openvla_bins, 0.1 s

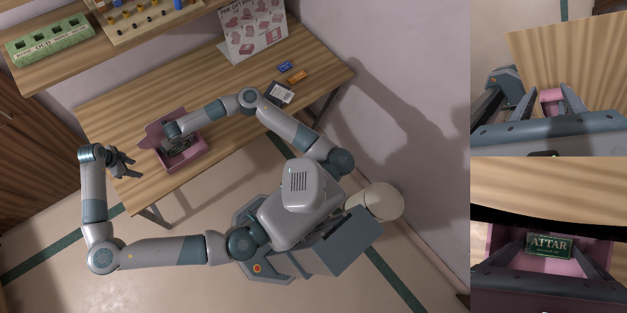R -285 -48 1300, -13 21 97, 82 -52 22, 128. L -434 53 1118, 20 24 95, -56 -77 31, 62. Base. Camera 1205, 1 -38 -92

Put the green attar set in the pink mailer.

129 124 115 128 128 128 255 128 128 128 128 128 128 124 128 128 128
